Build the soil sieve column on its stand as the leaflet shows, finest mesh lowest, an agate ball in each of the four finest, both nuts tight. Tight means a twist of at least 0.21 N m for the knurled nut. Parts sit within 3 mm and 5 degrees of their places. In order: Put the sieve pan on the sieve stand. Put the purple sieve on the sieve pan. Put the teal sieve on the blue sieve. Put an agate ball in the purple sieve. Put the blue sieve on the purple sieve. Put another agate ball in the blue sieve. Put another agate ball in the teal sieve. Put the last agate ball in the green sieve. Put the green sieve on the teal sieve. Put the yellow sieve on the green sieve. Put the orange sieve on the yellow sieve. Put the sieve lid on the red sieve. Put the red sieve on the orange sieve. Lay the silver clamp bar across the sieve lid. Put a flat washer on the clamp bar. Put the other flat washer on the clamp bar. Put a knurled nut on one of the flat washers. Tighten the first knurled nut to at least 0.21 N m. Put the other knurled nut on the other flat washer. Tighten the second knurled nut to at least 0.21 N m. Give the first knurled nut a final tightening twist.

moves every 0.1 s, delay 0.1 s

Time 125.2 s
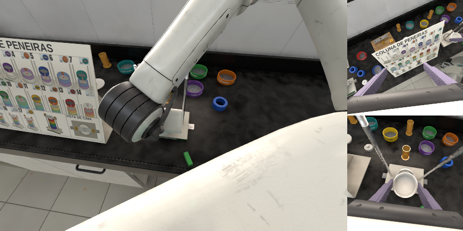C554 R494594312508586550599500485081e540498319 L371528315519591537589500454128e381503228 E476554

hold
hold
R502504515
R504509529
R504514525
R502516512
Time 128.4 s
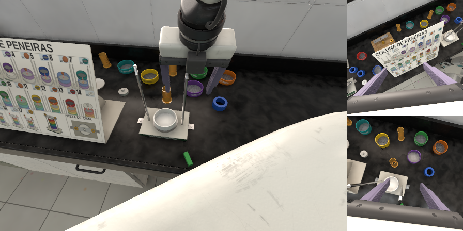C554 R514569327500596527600501494105e586500317 L371528315519591537589500454128e381503228 E476554

R517512545502493499500
R514522544506492500500e516517498
R511530541509492500500
R508535538511492500500
R506538535512492501500
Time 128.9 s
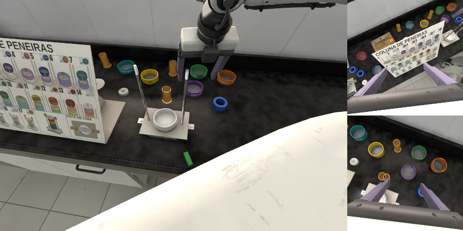C554 R523579350497594533600500508105e598510315 L371528315519591537589500454128e381503228 E476554

R505537532512492502500
R504532525510493502500
R501523516508495502500
R499513509505497501500
R499505503
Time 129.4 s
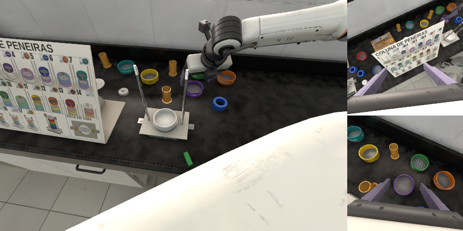C554 R525596363490587548598500520105e603521315 L371528315519591537589500454128e381503228 E476554

hold
hold
R498512499500500500496e496501503
R497524498e494504505
R498525499500500500496e494506505
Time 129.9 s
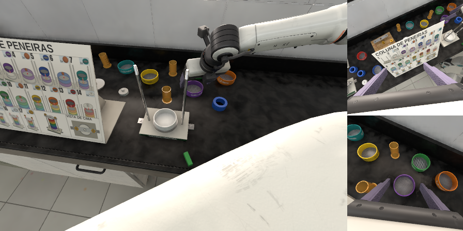C554 R525600363490587548598500520105e603522315 L371528315519591537589500454128e381503228 E476554

R500518500
R500510499500500500496
hold
R500500500500500500496
hold
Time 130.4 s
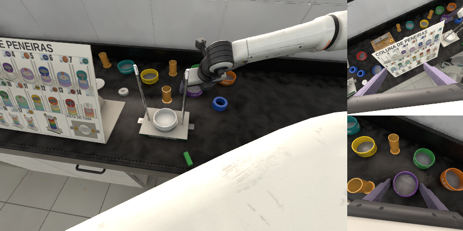C554 R525606363490587549598500520101e601524317 L371528315519591537589500454128e381503228 E476554

hold
R500500500500500500496
hold
R500500500500500500496
hold
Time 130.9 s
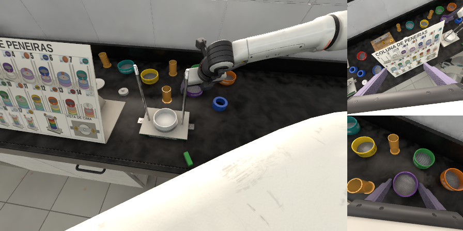C554 R525606363490587549598500520089e601524317 L371528315519591537589500454128e381503228 E476554

R500500500500500500496
hold
R500500500500500500496
hold
R500500500500500500496
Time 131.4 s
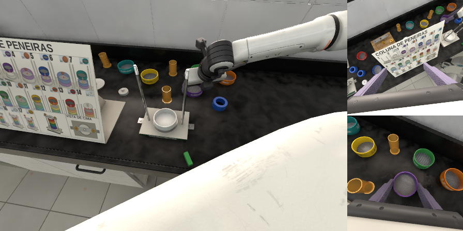C554 R525606363490587549598500520081e601524317 L371528315519591537589500454128e381503228 E476554

hold
R500500500500500500496
R500500500500500500505
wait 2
R500487500
R499473499
R496463496
R493459492500502500500
R489456487500503500500e493478500
